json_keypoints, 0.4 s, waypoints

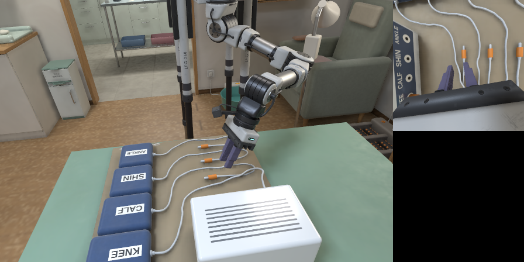R 797 -137 83, 10 -42 -90, -99 -14 -5, 25. Base. Camera 1332 -296 574, -82 12 -57, 18 98 -6
{"arm": {"points": [784.9, -87.2, 191.9, 819.4, -134.0, 84.6, 775.3, -140.1, 82.3]}, "base": [0.0, 0.0, 0.000]}

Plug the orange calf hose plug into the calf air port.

{"arm": {"points": [780.2, -100.6, 180.2, 806.6, -152.0, 72.6, 762.2, -150.2, 70.1]}}
